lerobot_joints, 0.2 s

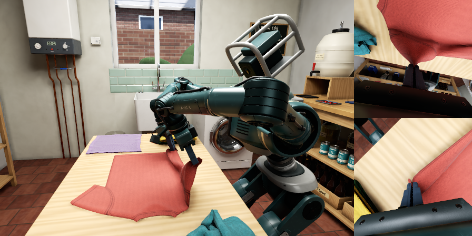R joints 107 36 -109 104 -59 79 -92, 383 -108 846, -30 14 -94, 46 89 -2, 3. L joints 122 40 -117 107 134 -92 59, 344 167 916, -42 -1 -91, 2 -100 0, 3. Torso joints 254. Base. Camera 491 795 1230, -13 -96 -26, -99 14 1
{"right_j1.pos": 107.2, "right_j2.pos": 35.8, "right_j3.pos": -109.2, "right_j4.pos": 104.3, "right_j5.pos": -59.0, "right_j6.pos": 79.0, "right_j7.pos": -91.5, "right_grip.pos": 3, "left_j1.pos": 122.2, "left_j2.pos": 39.8, "left_j3.pos": -116.5, "left_j4.pos": 107.1, "left_j5.pos": 133.8, "left_j6.pos": -92.0, "left_j7.pos": 58.7, "left_grip.pos": 3, "t1.pos": 253.5, "forward.pos": 0.0, "left.pos": 0.0, "turn_left.pos": 0.0}

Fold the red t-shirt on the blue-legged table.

{"right_j1.pos": 108.3, "right_j2.pos": 36.5, "right_j3.pos": -108.9, "right_j4.pos": 110.0, "right_j5.pos": -63.7, "right_j6.pos": 77.3, "right_j7.pos": -93.2, "right_grip.pos": 0, "left_j1.pos": 122.9, "left_j2.pos": 42.8, "left_j3.pos": -116.9, "left_j4.pos": 115.1, "left_j5.pos": 130.8, "left_j6.pos": -87.4, "left_j7.pos": 62.8, "left_grip.pos": 0, "t1.pos": 253.5, "forward.pos": -0.2, "left.pos": -0.1, "turn_left.pos": 0.0}
